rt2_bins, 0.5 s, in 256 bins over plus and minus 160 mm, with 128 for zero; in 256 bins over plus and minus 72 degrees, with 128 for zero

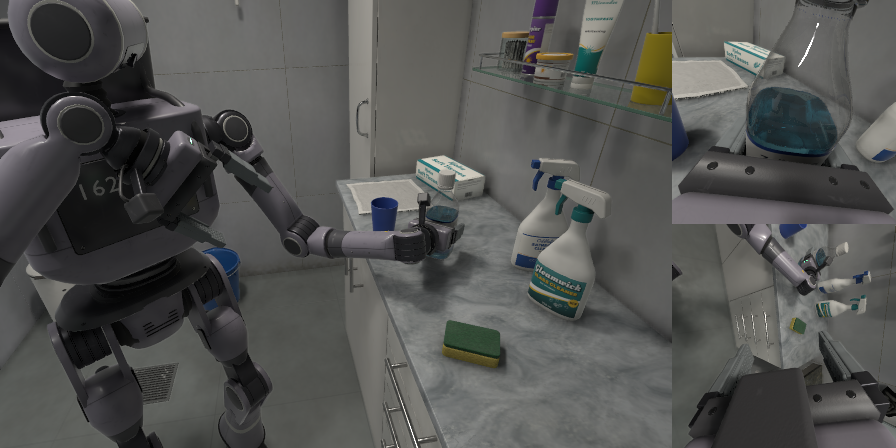R 397 64 1161, 17 70 -70, 33 63 70, 94. L 428 601 925, -17 96 -22, 98 18 1, 73. Camera 833 -166 1398, -63 61 -49, 70 71 -3

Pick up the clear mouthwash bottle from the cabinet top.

0 128 128 128 128 128 128 0 128 128 140 128 128 128 62
